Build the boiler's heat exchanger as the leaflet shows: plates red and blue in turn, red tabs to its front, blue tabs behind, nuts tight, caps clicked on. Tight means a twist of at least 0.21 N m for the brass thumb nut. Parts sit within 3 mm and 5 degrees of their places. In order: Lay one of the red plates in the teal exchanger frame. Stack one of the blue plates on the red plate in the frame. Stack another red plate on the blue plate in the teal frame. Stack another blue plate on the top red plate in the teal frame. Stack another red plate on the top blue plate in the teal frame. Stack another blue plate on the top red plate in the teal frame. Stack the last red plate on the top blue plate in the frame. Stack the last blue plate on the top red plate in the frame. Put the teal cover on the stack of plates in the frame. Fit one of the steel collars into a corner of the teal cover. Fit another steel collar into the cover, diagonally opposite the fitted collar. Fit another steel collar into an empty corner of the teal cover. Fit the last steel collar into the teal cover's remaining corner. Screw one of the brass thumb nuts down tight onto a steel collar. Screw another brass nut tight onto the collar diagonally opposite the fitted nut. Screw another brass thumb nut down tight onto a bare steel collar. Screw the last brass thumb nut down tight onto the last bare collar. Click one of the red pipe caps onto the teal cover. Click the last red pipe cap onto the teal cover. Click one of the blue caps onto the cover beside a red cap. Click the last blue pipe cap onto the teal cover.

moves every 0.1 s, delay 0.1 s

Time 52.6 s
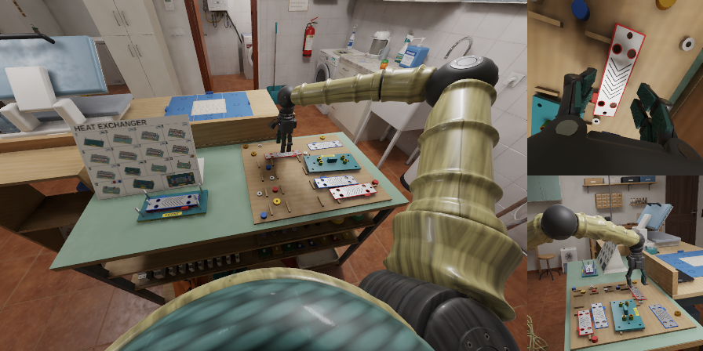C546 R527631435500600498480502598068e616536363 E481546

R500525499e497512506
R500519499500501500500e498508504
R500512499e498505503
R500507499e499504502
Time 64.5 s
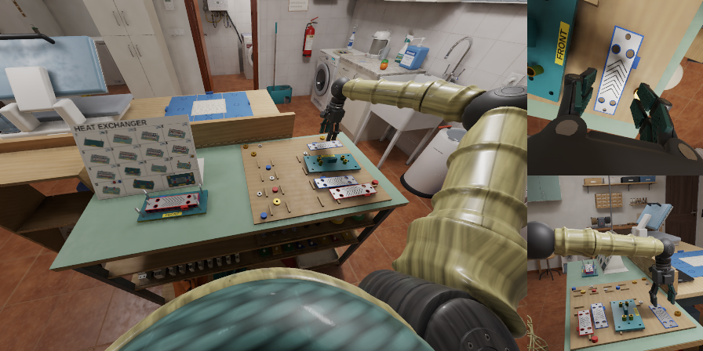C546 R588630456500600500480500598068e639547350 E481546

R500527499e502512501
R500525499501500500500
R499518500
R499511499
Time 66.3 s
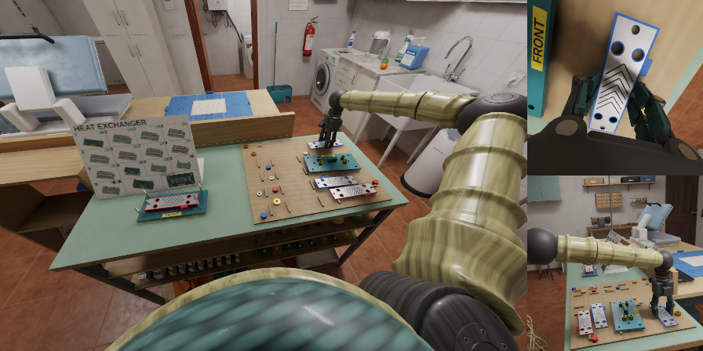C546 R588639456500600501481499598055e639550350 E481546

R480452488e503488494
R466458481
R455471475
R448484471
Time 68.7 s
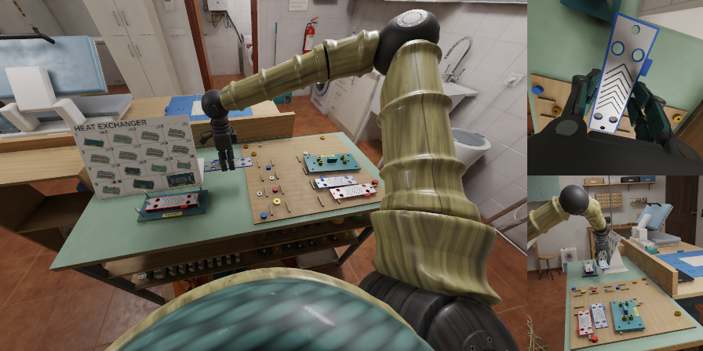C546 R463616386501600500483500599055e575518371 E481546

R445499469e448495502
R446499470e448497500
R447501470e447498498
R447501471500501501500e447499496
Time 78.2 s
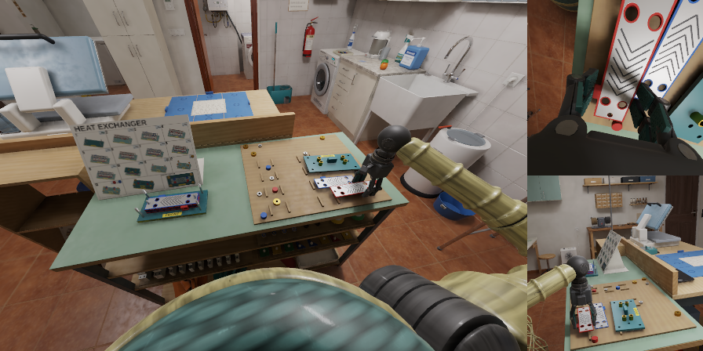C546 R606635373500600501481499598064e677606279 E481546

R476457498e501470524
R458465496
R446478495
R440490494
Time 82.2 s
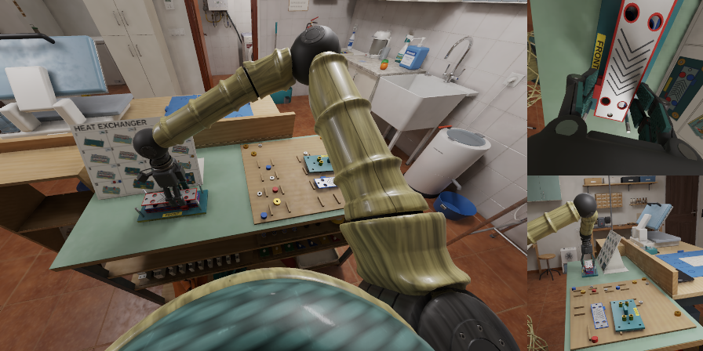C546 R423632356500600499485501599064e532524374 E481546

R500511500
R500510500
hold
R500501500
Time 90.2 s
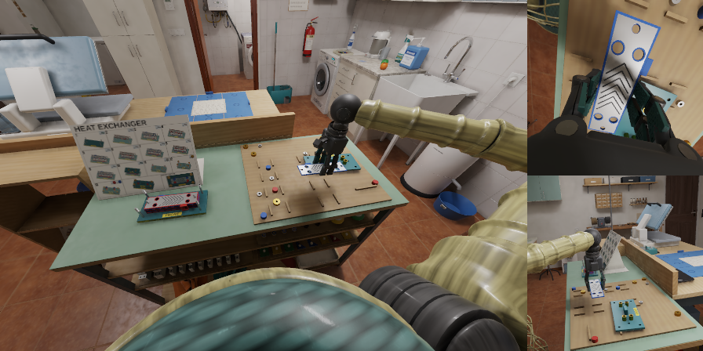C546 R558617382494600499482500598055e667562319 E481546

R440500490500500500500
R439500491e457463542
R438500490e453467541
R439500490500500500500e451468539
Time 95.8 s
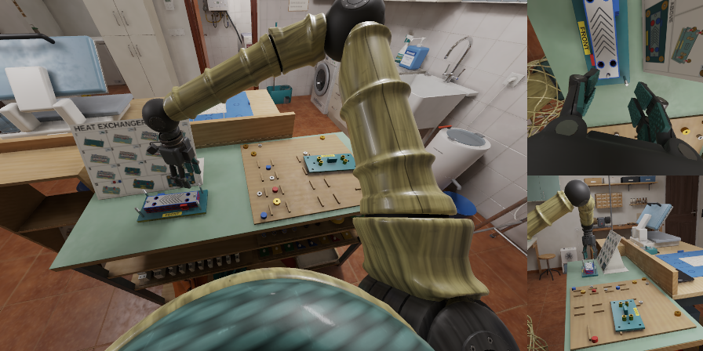C546 R437613364499600500529500596060e550510369 E481546

R558500519500531499500e552491490
R558500520500531499500e551492488
R557501520500531499500e550493486
R557500520500531499496e549495485
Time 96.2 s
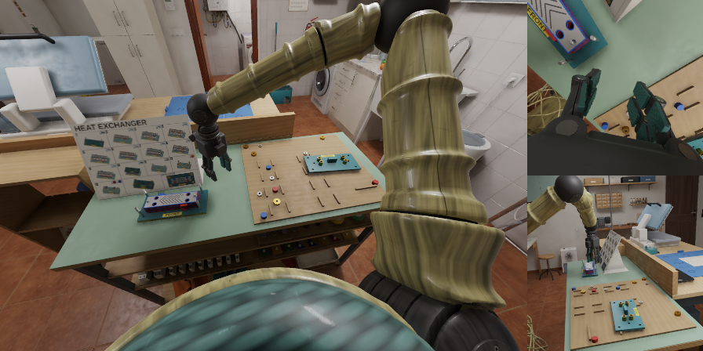C546 R463613373499600500570500571056e573506365 E481546

R557500520500531499500e549497483
R557500520500531499500e548498481
R557500520500531499500e546500480
R557500520500530499496e545502480
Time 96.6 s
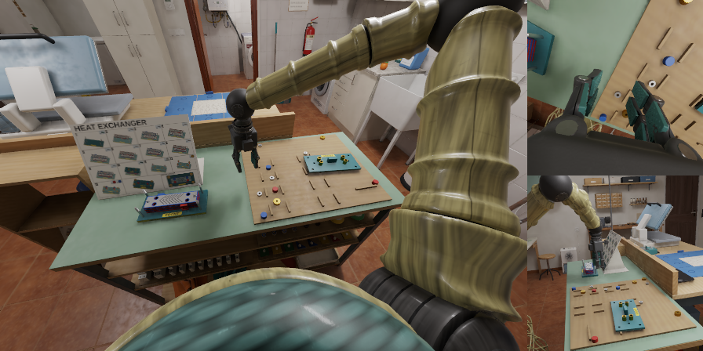C546 R488613382499600500595501531052e596505357 E481546

R557500520500530499500e544503479
R557500520500531499500e542505478
R558500520500531499500e540507477
R558500521500531499495e538508476
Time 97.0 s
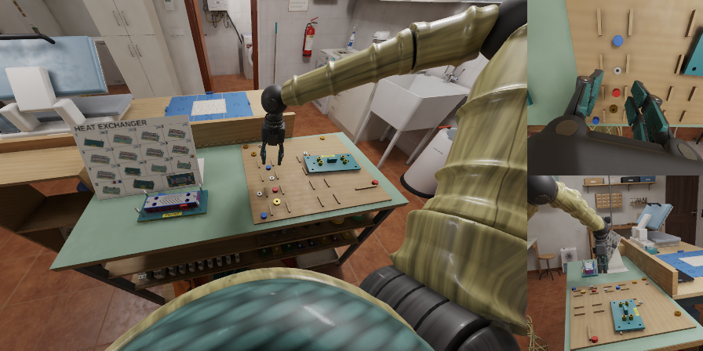C546 R514613391499600500599501485048e616507348 E481546

R557500521500531499500e536509477
R557500521500531499500e534510477
R557500521501531498500e532511477
R558500520500531498496e529512478
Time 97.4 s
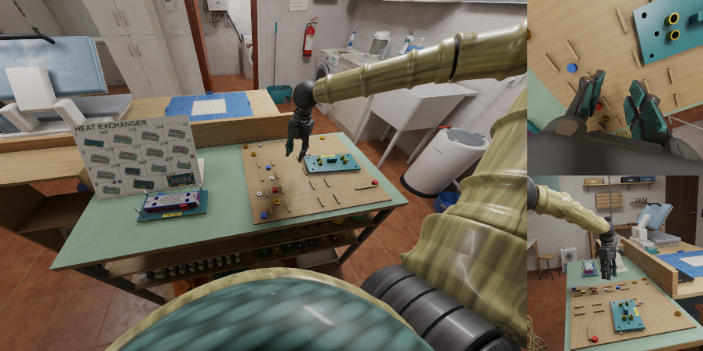C546 R539613400498600500581501442043e633512337 E481546

R558500520500531499500e526511479
R557500521500531499500e523511480
R555500520500530498500e520511482
R551502519500527498497e517510485
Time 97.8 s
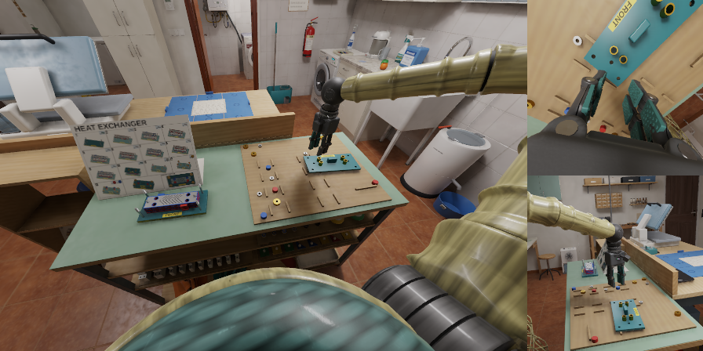C546 R564614409498600500546501411039e646518327 E481546

R543508516500523499500e512508490
R531514511500517499500e507507496
R517516506500509498500e502506501
R507514503501504498500
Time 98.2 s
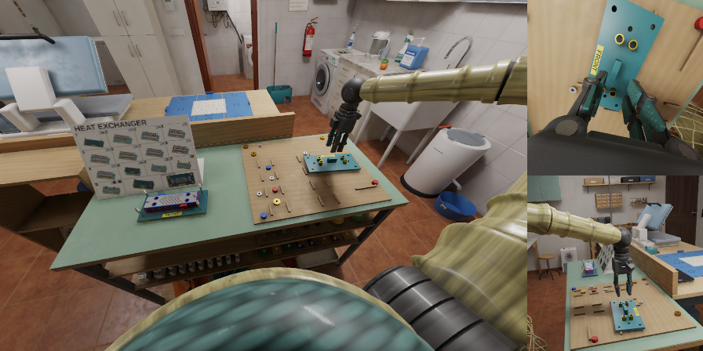C546 R583617415498600500513500401036e652523323 E481546

R502508501
hold
R500499500500500500500
R500499500
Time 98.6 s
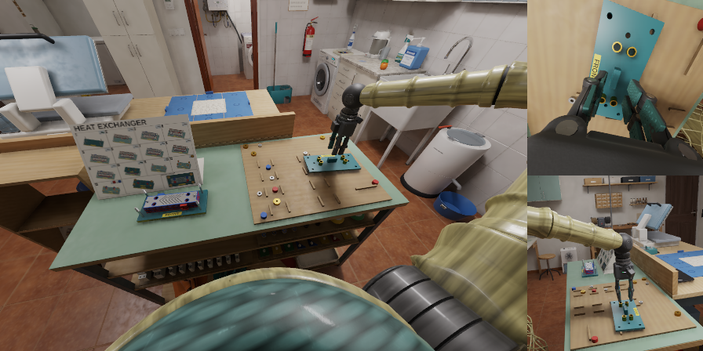C546 R585621416500600501509501400036e652524323 E481546

R499503500
R500511500
R500521500
R500529500e499510509
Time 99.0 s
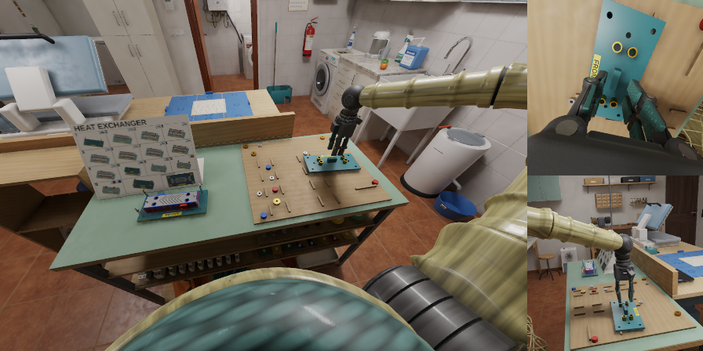C546 R585623416500600501509501400036e652524324 E481546

R500530500e500511509
R500522500e499508507
R500512499
R499504499
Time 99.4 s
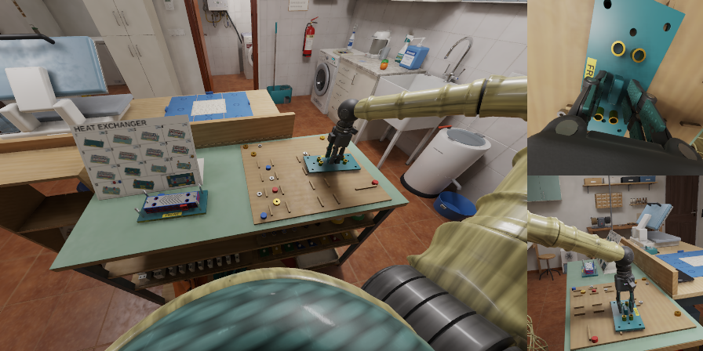C546 R586636416500600500509500400036e651528327 E481546

hold
hold
R500499500500500500471
hold
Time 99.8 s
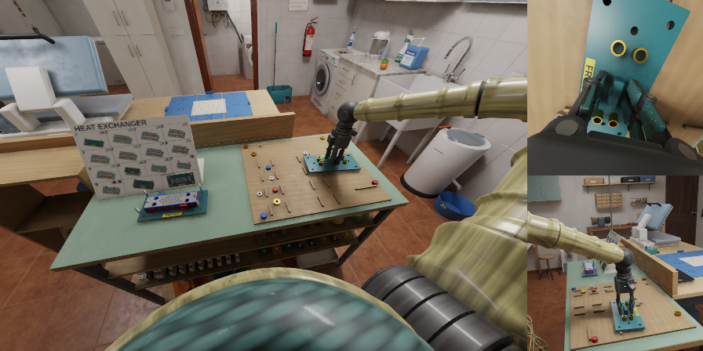C546 R586637416500600501509501400036e651529328 E481546

hold
hold
hold
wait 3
R499491500
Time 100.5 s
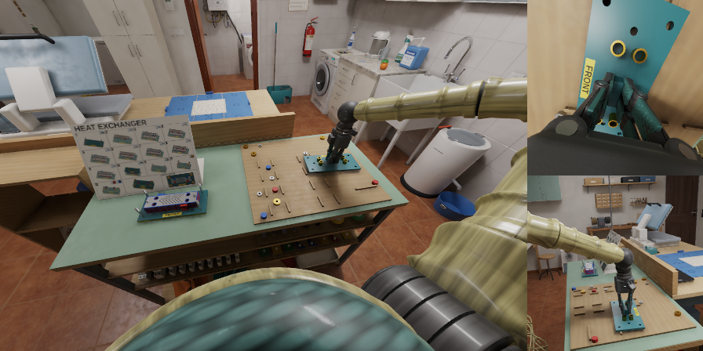C546 R586636416500600501509501400016e651529328 E481546

R499479500
R498462499e503490489
R493450496500497500500e503489488
R475457489500487500500e497486494
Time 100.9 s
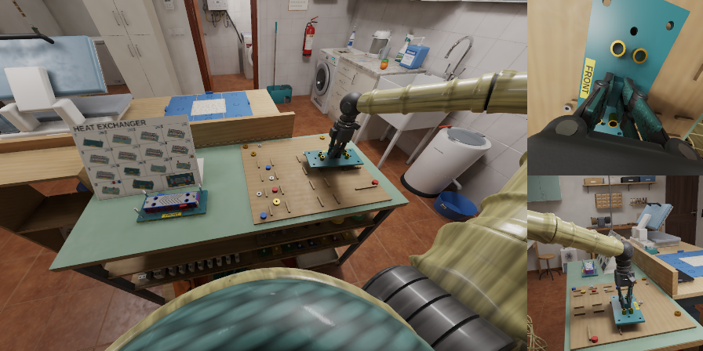C546 R585626416499600500510500400016e651526325 E481546

R456472482500476500500e489485504
R444487477500470499500e484486512
R440493475500468499500e481487516
R439496473500467500500e479489518
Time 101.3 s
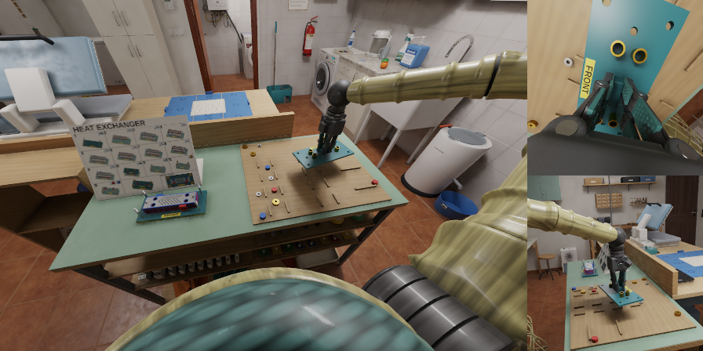C546 R565617408500600500545500411016e646520326 E481546

R441497473500467501500e477490518
R442498474500467501500e474489520
R444498476500467501500e471489522
R444498476499467501500e467489523
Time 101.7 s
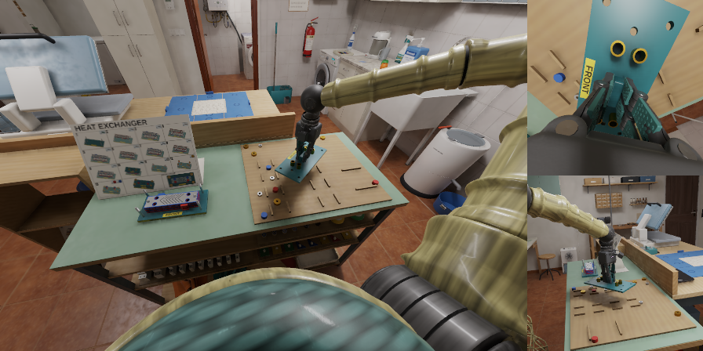C546 R541616397501600501583500444016e636514335 E481546

R442497475499468501500e464489523
R440497474500467501500e461489523
R441497474500467501500e458490523
R442498474500467500500e456492523
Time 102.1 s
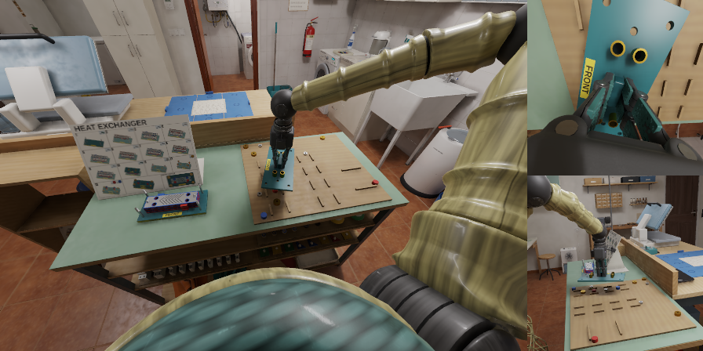C546 R516616386500600500600500492016e620508346 E481546

R442498475500467501500e454494522
R441498475500467501500e453496522
R441497475500467501500e451498521
R441497475499467500500e449499519
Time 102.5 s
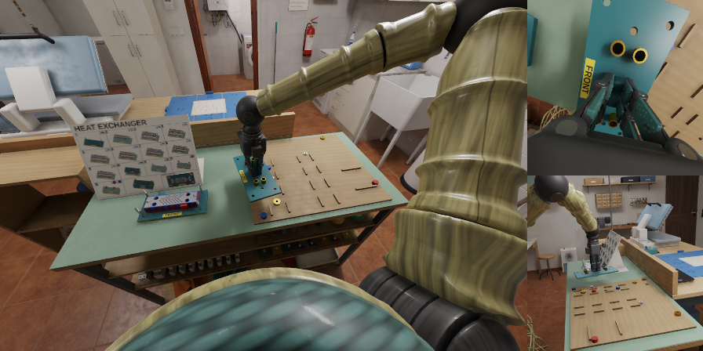C546 R490617375500600500591499541016e599505356 E481546

R442497475499467500500e448502518
R442498475500467501500e448503516
R441498475500468502500e447505514
R441498474500468501500e446508512
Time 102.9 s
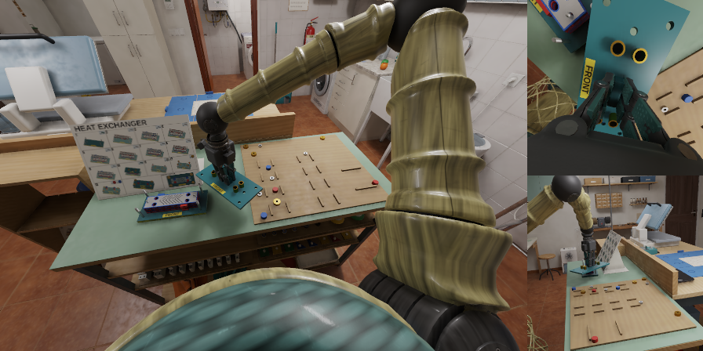C546 R465617365501600500560500580016e576506364 E481546

R441497475500467501500e445509510
R443497476499468501500e446511508
R446498477499470501500e449512506
R453500480500474501500e455512504
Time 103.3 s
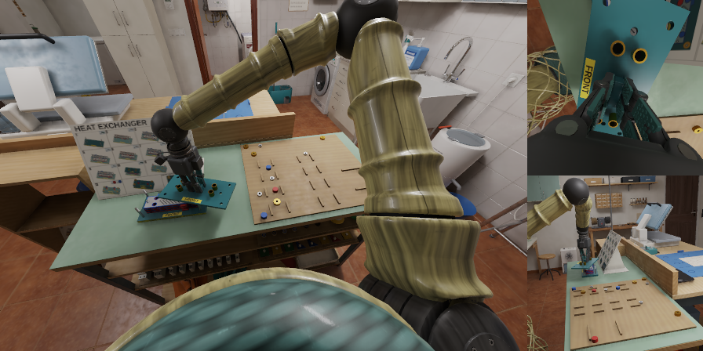C546 R440616354501600499515501599016e552509368 E481546

R462502484500479501500e463511502
R475505489500485501500e474511502
R486508493500492501500
R494504498500497501500
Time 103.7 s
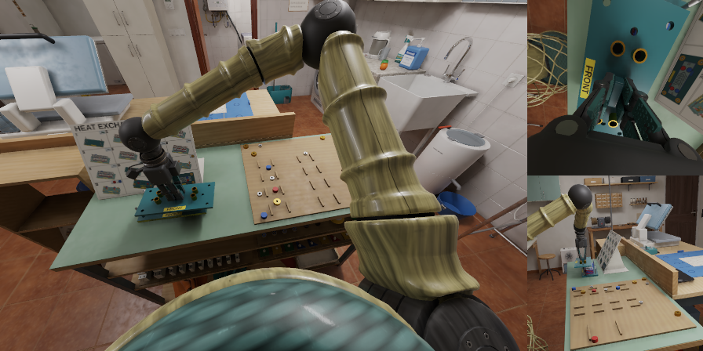C546 R425619348500600500486500599016e535515370 E481546

R498500499
hold
hold
R494498505
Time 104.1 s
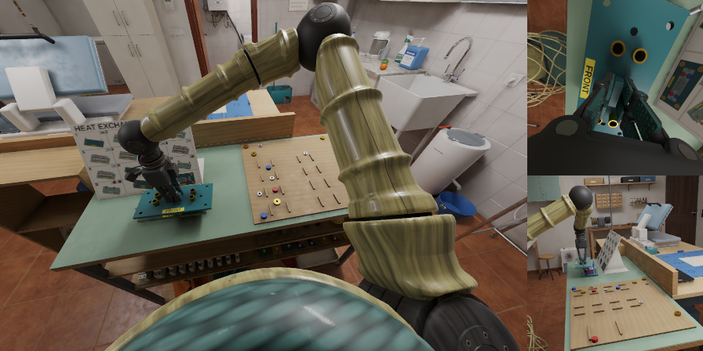C546 R424620347500600499485500599016e533516370 E481546

R486498510
R478499515
R474500518e481511501
R480502514
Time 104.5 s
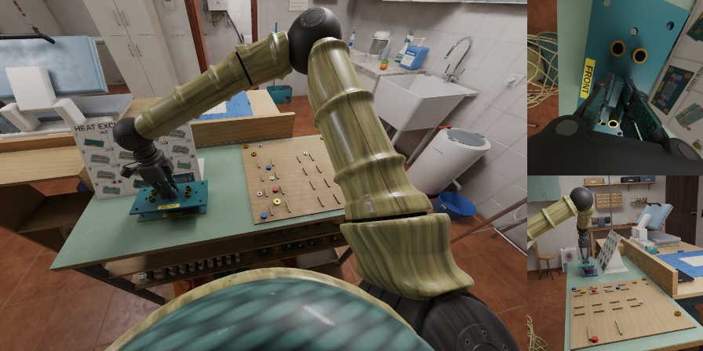C546 R417621352500600499485501599016e529517370 E481546

R490506508
R497507503
R499506500
R499508499
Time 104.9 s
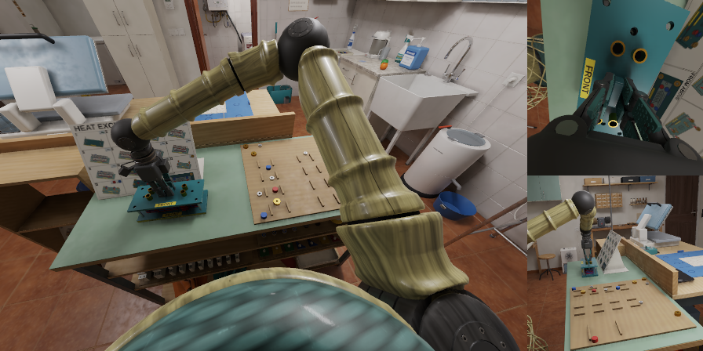C546 R413624356500600500485500599016e524521371 E481546

R500511499
R500510500e498508503
R500508500
hold
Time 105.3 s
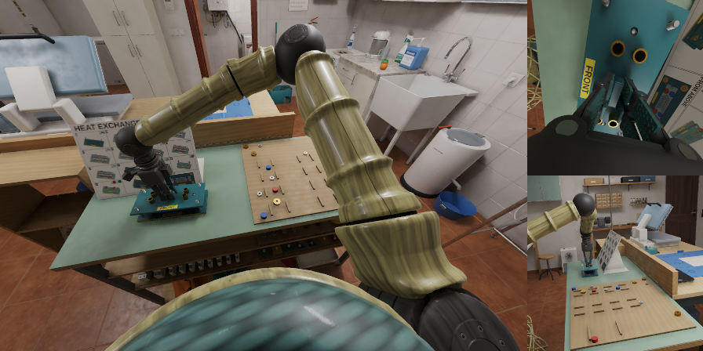C546 R413629356500600500485500599016e523523372 E481546

hold
hold
hold
R500501500500500500518
hold
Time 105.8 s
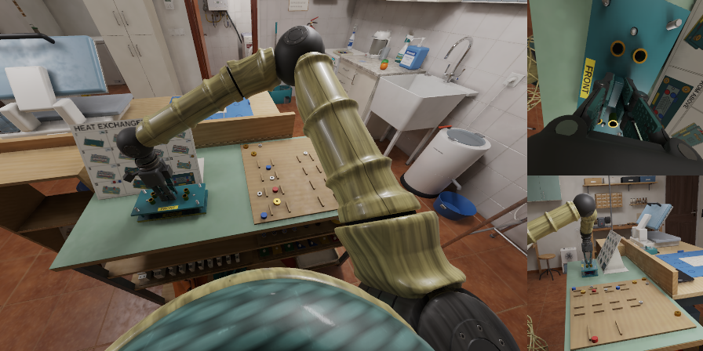C546 R413630356500600499485500599016e523524372 E481546

hold
hold
R500495499
R500486499
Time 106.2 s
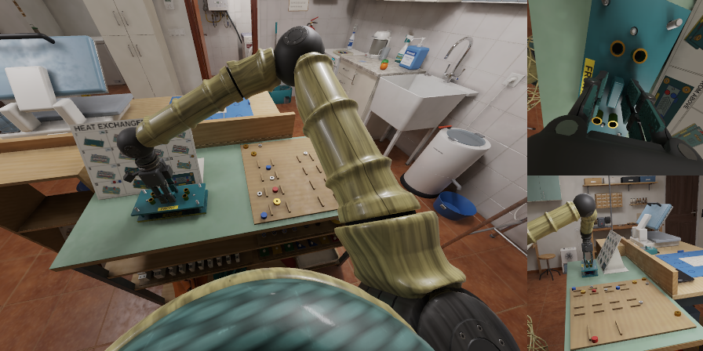C546 R413630356500600499485501599034e522524372 E481546

R505478505
R513475515e521490501
R524479527500501500500e532495505
R534490538e539501507
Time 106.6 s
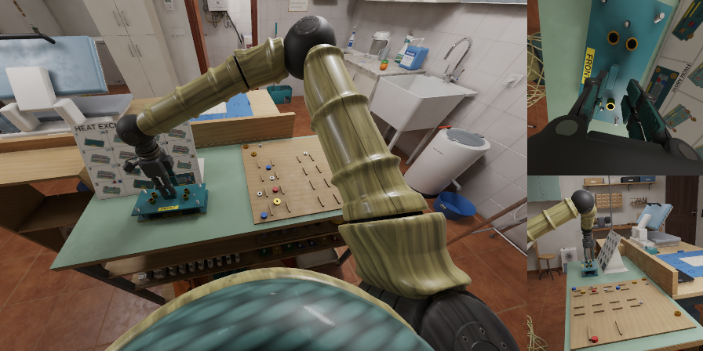C545 R417621360500600500485500599034e528521372 E481546

R539498545e543505508
R540500547e543506507
R540500547500501500500e541507506
R540500546e539508504
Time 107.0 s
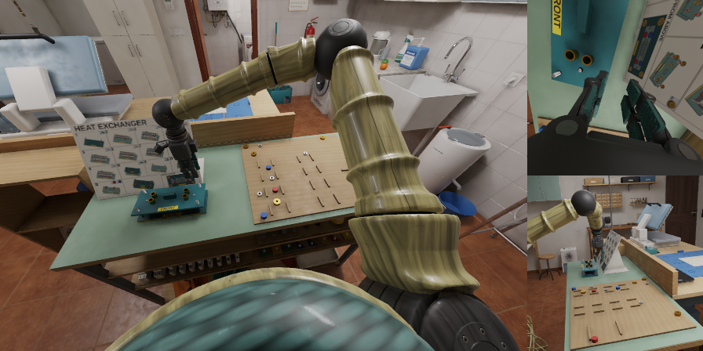C546 R434620380500600500486500599034e546522375 E481546

R541500547e537508503
R541500547e535509502
R540499547e532508501
R539500546500501499500e530509500
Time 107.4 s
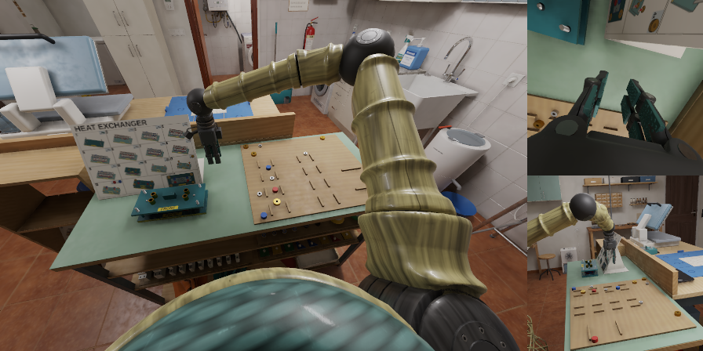C546 R452620401499600499486500599034e563526376 E481546

R539500546e527508499
R540501546e526509499
R541500547501501500500e524510499
R540500547e521510499
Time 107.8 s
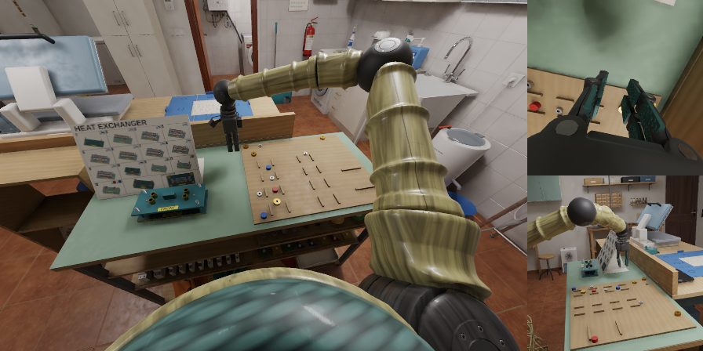C546 R470620422500600499487501599034e576530376 E481546

R539500546e519510499
R540499546e515510500
R538503544e511511501
R534509540500501500500e508513502
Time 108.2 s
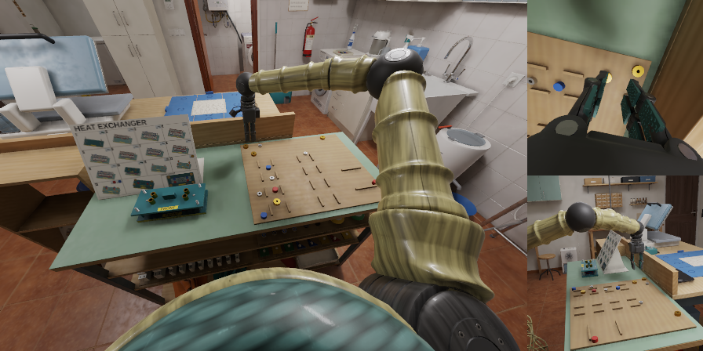C546 R488619443500600500488500599034e584535376 E481546

R524515529e504513503
R513518516
R504514506
R500505501
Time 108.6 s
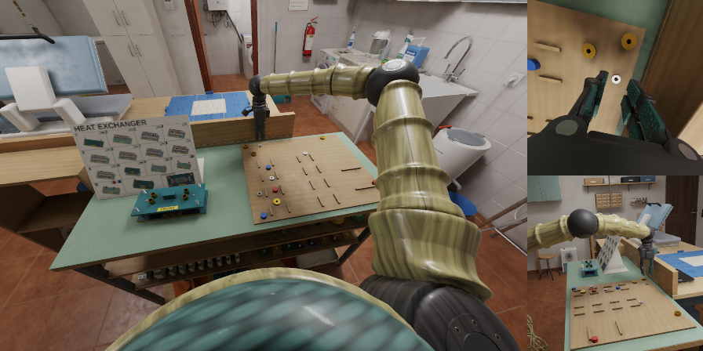C546 R497627454500600499489501599034e586541377 E481546

hold
hold
hold
R499508500501500500497
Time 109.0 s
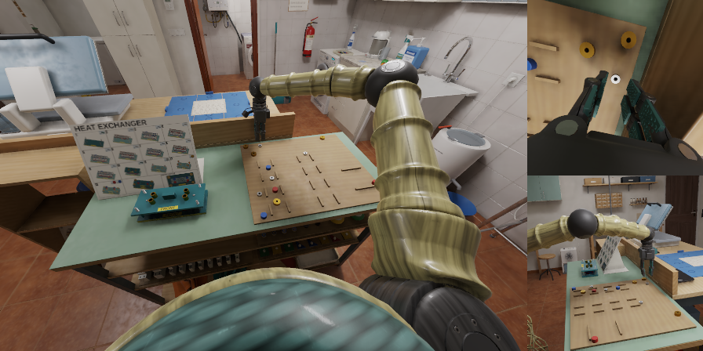C546 R497627454500600500489500599034e586541377 E481546

R500517500
R500526500500500500496e498513504
R500530501e497516505
R500525500e497512504
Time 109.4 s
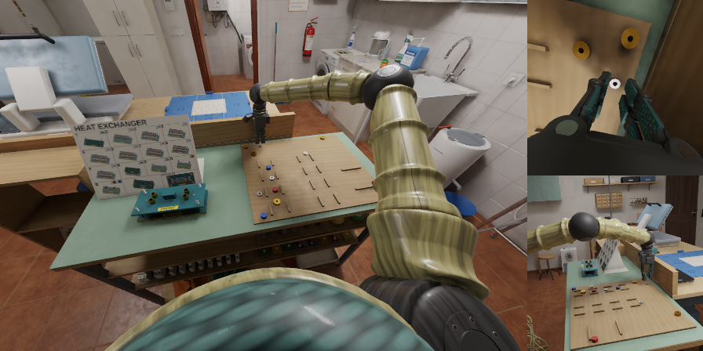C546 R497636454500600500489500599027e586544378 E481546

R500516499e499506502
R499506499e499505502
hold
hold
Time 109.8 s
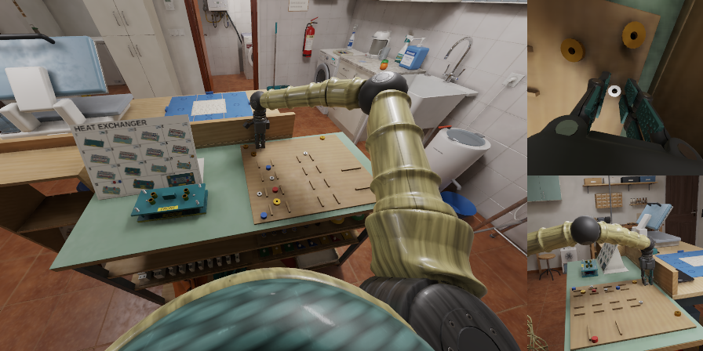C546 R497642454500600500489500599027e585548379 E481546

R500500499500500500482
hold
hold
hold
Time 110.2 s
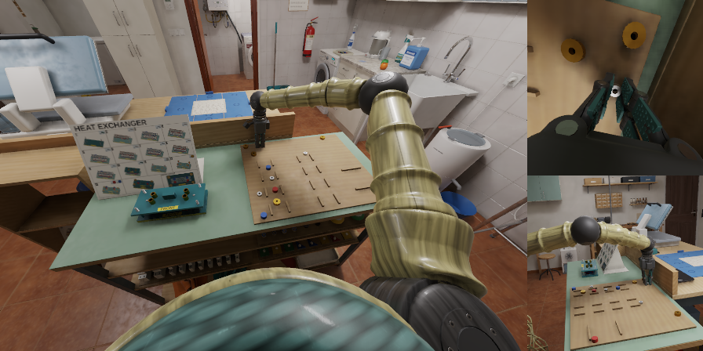C546 R497642454500600500489500599015e585548379 E481546

hold
R500499500500500500494
hold
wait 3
R499491499
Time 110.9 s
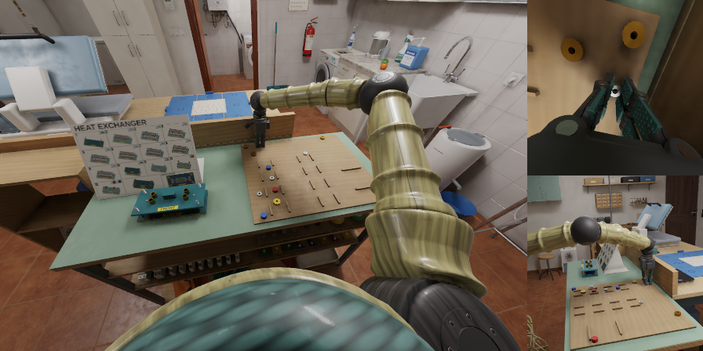C546 R497642454500600500489500599015e585548379 E481546

R499480499
R498466496
R495457490e504480494
R486458477500500499500e503478493
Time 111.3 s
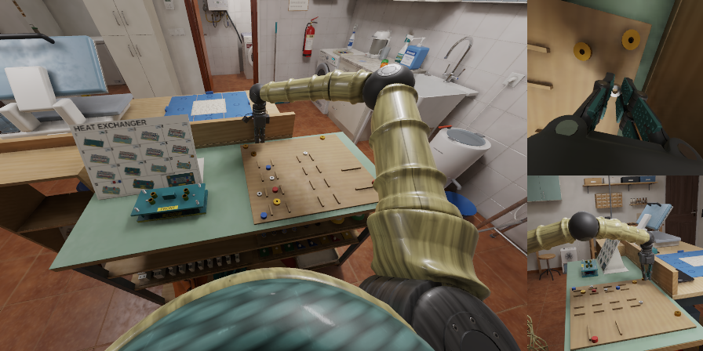C546 R497631453499600500489500599015e586543378 E481546

R478467462e502478493
R472479453e500481494
R469489448499499500500e497486496
R468496447e494487497
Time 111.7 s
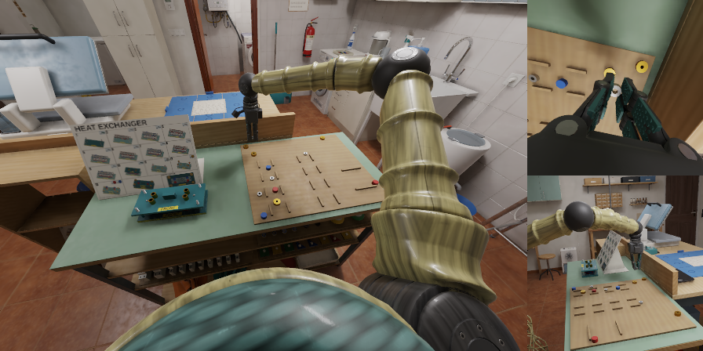C545 R487619436500600501489499599015e587534375 E481546

R469499447e491488498
R469500446500499500500e488489499
R468500446e485489499
R468500446e481489500
